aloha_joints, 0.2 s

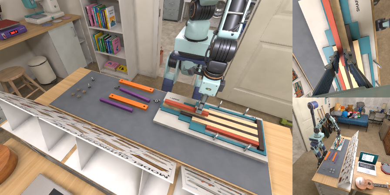R joints -34 37 -19 113 20 32 91, 457 141 111, 1 0 -100, -100 0 -1, 15. Torso joints 426. Base. Camera 950 106 610, -64 -31 -71, -42 91 -1
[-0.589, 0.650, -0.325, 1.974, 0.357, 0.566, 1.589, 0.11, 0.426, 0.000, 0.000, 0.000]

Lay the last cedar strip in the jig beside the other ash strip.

[-0.714, 0.653, -0.329, 1.970, 0.365, 0.572, 1.703, 0.00, 0.426, 0.000, 0.000, 0.000]
